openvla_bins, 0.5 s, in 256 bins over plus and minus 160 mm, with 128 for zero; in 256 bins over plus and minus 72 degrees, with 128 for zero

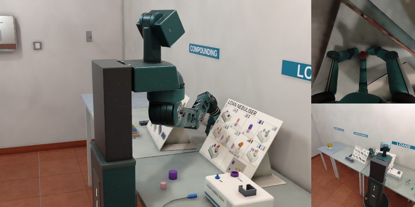R 315 197 1919, 0 97 23, -94 8 -33, 27, tips 0 -22 152, 19 11 152, -19 11 152. Base. Camera 655, 0 -97 -23

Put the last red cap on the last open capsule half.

128 128 128 128 128 128 33 128 131 128 125 126 128 132 126 128 128 128 128
